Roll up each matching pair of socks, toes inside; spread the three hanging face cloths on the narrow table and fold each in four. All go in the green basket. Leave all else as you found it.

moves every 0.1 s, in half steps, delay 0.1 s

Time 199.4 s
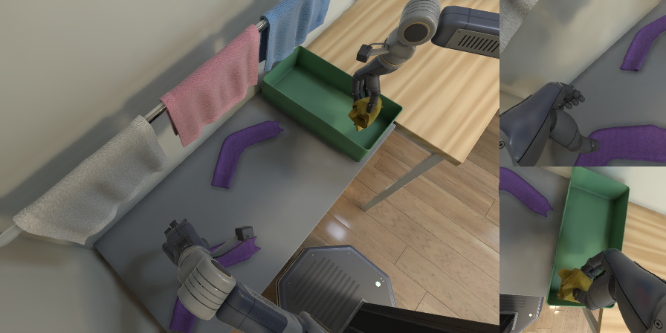C566 R576651361518584449462554575016t516532624i521563626m504563626r487558622l473559609e651588340 L463663274500600500566500425075t515499625i521409626m504408625r487408622l473409609e525664221

R536514528500486500500e513512491
R529512521500488500500e508506494 Le499502503
R519508514502492499500
R511502505502496499500
hold
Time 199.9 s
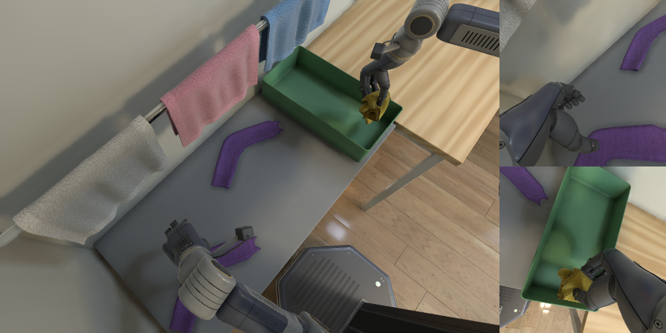C566 R584654367524584451455554571016t516532624i521563626m504563626r487558622l473559609e654590338 L463663274500600500566500425075t515499625i521409626m504408625r487408622l473409609e525664221

hold
hold
hold
R498500497
R497498495
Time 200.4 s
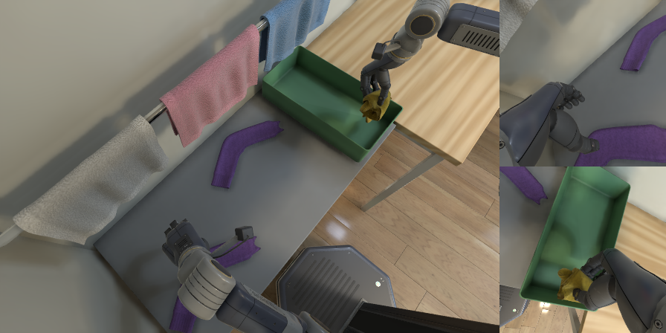C566 R583654367524584451455554571016t516532624i521563626m504563626r487558622l473559609e654590339 L463663274500600500566500425075t515499625i521409626m504408625r487408622l473409609e525664221

hold
hold
hold
hold
hold
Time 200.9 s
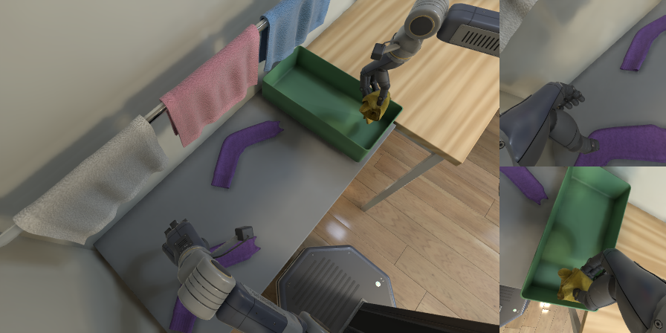C566 R583654367524584451455554571016t516532624i521563626m504563626r487558622l473559609e654590339 L463663274500600500566500425075t515499625i521409626m504408625r487408622l473409609e525664221

hold
hold
hold
hold
hold
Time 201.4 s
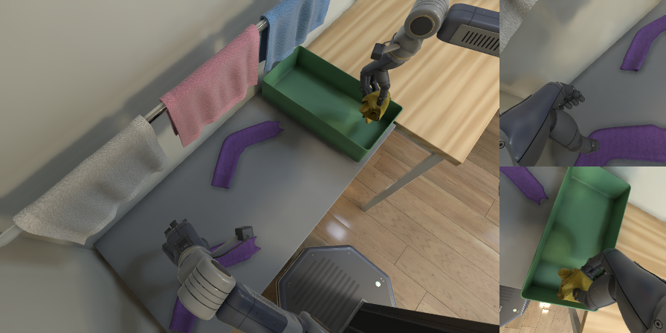C566 R583654367524584451455554571016t516532624i521563626m504563626r487558622l473559609e654590339 L463663274500600500566500425075t515499625i521409626m504408625r487408622l473409609e525664221

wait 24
R501500497
R503506498
R505514497
R507522495497500499500
R507530495
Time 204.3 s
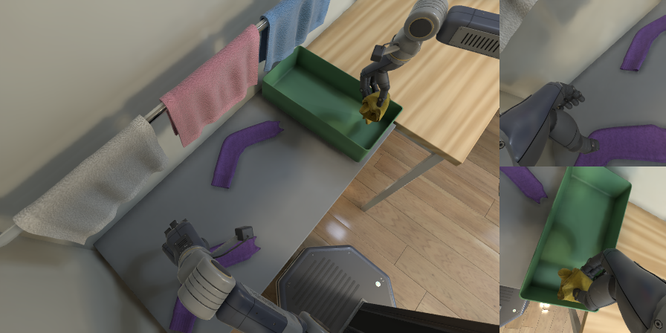C566 R584656367524584450455555571016t516532624i521563626m504563626r487558622l473559609e654592338 L463663274500600500566500425075t515499625i521409626m504408625r487408622l473409609e525664221

R508536497499500498500
R508536497499500498500
R505534497497500499500
R503532498e495510503
R502528499499500498500e492510506
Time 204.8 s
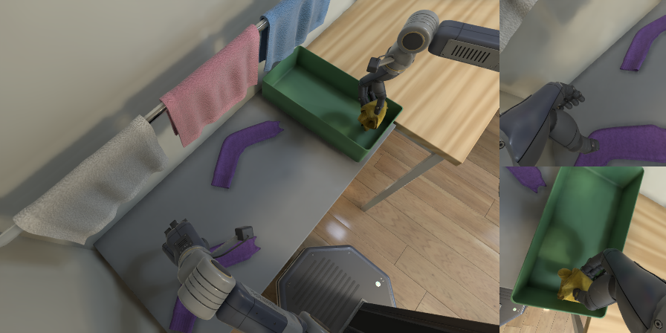C566 R586667366524582448456557569016t516532624i521563626m504563626r487558622l473559609e654597338 L463663274500600500566500425075t515499625i521409626m504408625r487408622l473409609e525664221

R502526499e492510506
R501522497499498498500e493510505
R499518498
R496516501
R493512505
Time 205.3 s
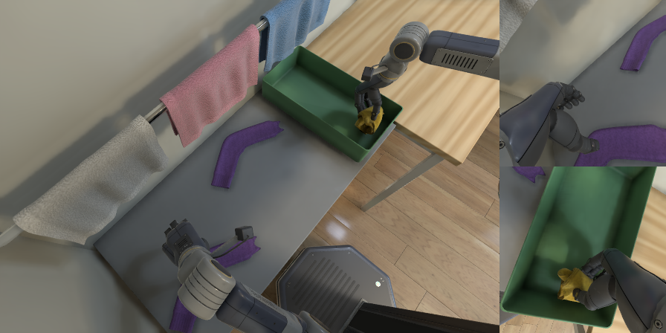C566 R586673367526581447456559568016t516532624i521563626m504563626r487558622l473559609e652600339 L463663274500600500566500425075t515499625i521409626m504408625r487408622l473409609e525664222

R490510507503500501500
R488508511504502502500
R486508512
R485508510503500501500
R488508508504500502500
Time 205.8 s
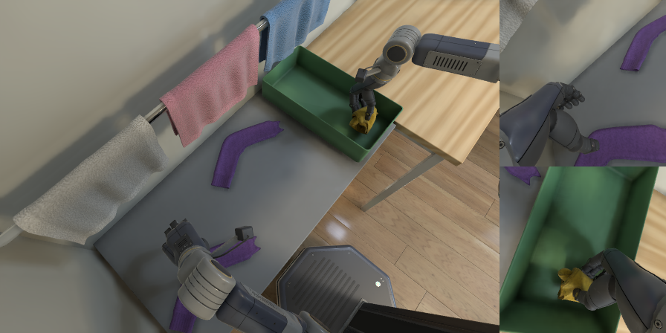C566 R582677370525582448456557569016t516532624i521563626m504563626r487558622l473559609e649602341 L463663274500600500566500425075t515499625i521409626m504408625r487408622l473409609e525664222

R494510502505500504500
R502510496508500504500
R506510491512500507500
R509510489513500508500
R511510488513500508500
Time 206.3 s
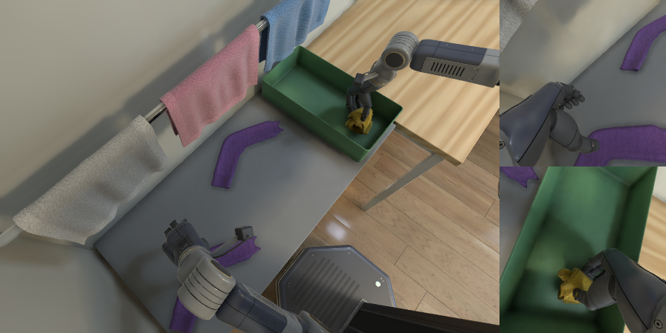C566 R582680370521587455453550573016t516532624i521563626m504563626r487558622l473559609e653605338 L463663274500600500566500425075t515499625i521409626m504408625r487408622l473409609e525664222

R511508488514500510500e528504474
R508504487514500510500
R507502488512500507500
R504500492508500504500
R504500495504500502500
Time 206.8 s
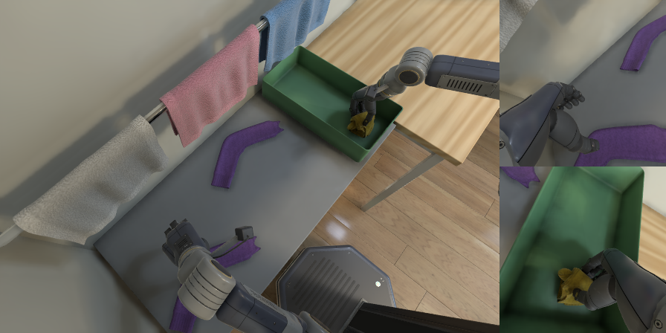C566 R584682368514593465450537578016t516532624i521563626m504563626r487558622l473559609e659606331 L463663273500600500566500425075t515499625i521409626m504408625r487408622l473409609e525664221

hold
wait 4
Rt499501500m500500499r500501500l500501500
Rt499498500i500501500m500502500r500505500l500505500
Rt499496500i500503500m500503500r500508500l500508500
Rt499496500m500503500r500507500l500508500
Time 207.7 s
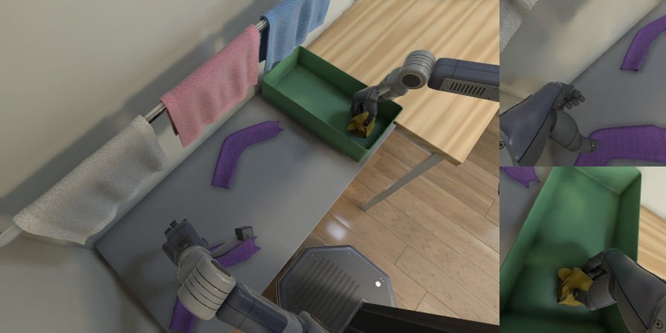C566 R584682368513593466450536579018t515531624i521564626m504564625r487561622l473562609e660606331 L463663274500600500566500425075t515499625i521409626m504408625r487408622l473409609e525664222

Rt500497500
Rt500498500
Rl500501500
Rt500499500i500501500m500501500r500501500l500501500
R499498498t500498500i500502500m500502500r500503500l500502500
R499496498t500499500i500501500r500502500
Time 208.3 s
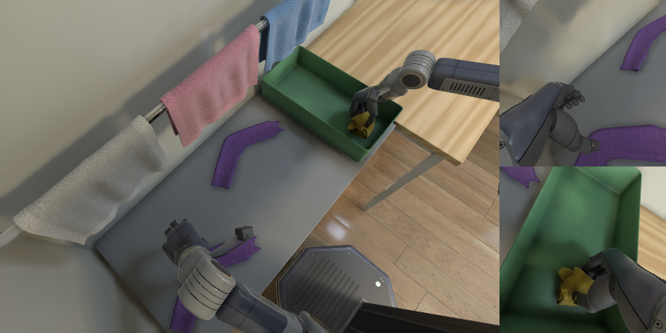C566 R584682368513593466450536579026t515526624i521567626m504567625r487567622l472569609e660606331 L463663274500600500566500425075t515499625i521409626m504408625r487408622l473409609e525664221

R499494498t500496500i500504500m500504500r500504500l500504500
R499494498t500499500i500501500m500501500r500501500l500502500
R497494499t500495500i500505500m500505500r500505500l500506500
R497494499t500499500i500501500m500501500r500501499l500501500
R498494501t500494500i500506500m500506500r500506499l500506500
